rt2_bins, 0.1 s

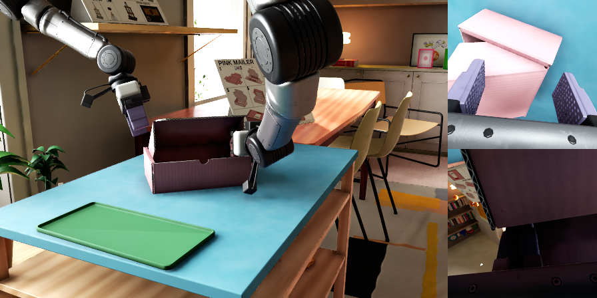R 310 -280 103, 87 45 -18, -46 89 3, 2. L 291 -23 130, -21 -39 -90, 84 40 -37, 80. Base. Camera -698 -441 341, 95 20 -25, 20 -98 0

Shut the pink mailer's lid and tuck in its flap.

0 128 128 128 128 128 128 255 139 116 128 129 143 125 38 128 128 128
